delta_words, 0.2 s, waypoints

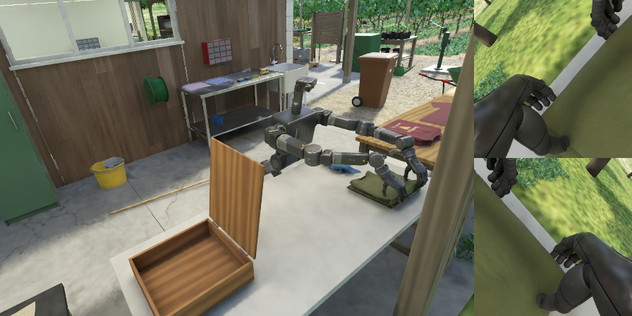R 724 919 1182, 1 100 -1, 80 -2 -61, 60, tips 15 7 124, 21 83 125, 4 81 125, -13 82 121, -29 82 110. L 877 920 1288, 1 100 -2, -32 2 95, 60, tips 14 -7 124, 21 -82 125, 4 -81 125, -12 -80 122, -29 -82 110. Base. Camera 982, -4 47 88, 100 9 0

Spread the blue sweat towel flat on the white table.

R right 3 up 1 near 2 tipnear 1 tipright 1 close 3t500504500i501500500m500502500r500501500l502503499 L right 2 up 1 near 3 tipaway 0 close 2t501496501i500499500m500498500r500498500l502497499 B500500500
